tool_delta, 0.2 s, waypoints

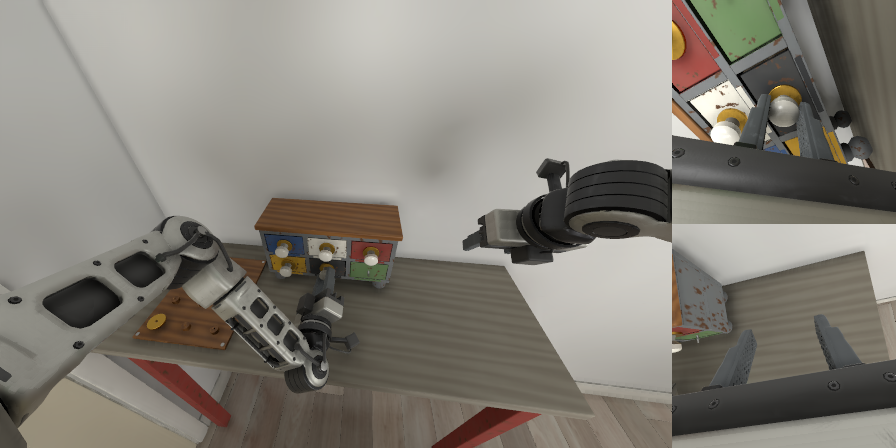R 282 291 306, 7 83 56, 99 0 -11, 62. L -26 449 363, 12 0 99, -64 77 8, 29. Base. Camera 527, 0 62 79, 100 0 0

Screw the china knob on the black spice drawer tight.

R500500500 L500500500500500500515
